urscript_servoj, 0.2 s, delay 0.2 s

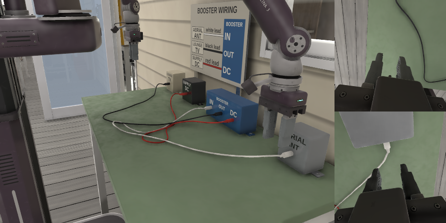R joints 31 66 24 53 -1 38 -30, 485 -441 858, -2 0 -100, 0 -100 0, 40. L joints 30 25 43 92 0 20 -31, 367 367 951, 0 0 -100, -1 -100 0, 30. Torso joints 823. Base. Camera 25 -872 1145, 35 87 -35, 92 -39 -2
servoj([0.5341, 1.1479, 0.4242, 0.9168, -0.0112, 0.6662, -0.5244]) # right
rq_move(147) # right
servoj([0.5287, 0.4342, 0.7516, 1.6084, -0.0046, 0.3409, -0.5326]) # left
rq_move(174) # left
set_torso([0.823])
set_base([0.000, 0.000, 0.0000])

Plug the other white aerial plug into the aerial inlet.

servoj([0.6130, 0.7516, 0.5904, 1.2729, -0.0165, 0.5464, -0.5968]) # right
rq_move(93) # right
servoj([0.5278, 0.4353, 0.7509, 1.6069, -0.0047, 0.3416, -0.5316]) # left
